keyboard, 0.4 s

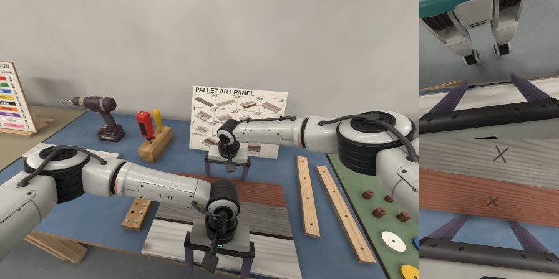R 66 555 429, 2 99 14, -99 0 14, 128. L 18 556 115, -3 97 -25, -99 0 14, 128. Base. Head 0 40. Camera 572, 0 64 77, 100 0 0

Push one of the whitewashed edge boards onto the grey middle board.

R> f1 s4 k1 L> d1 f1 w7 i1
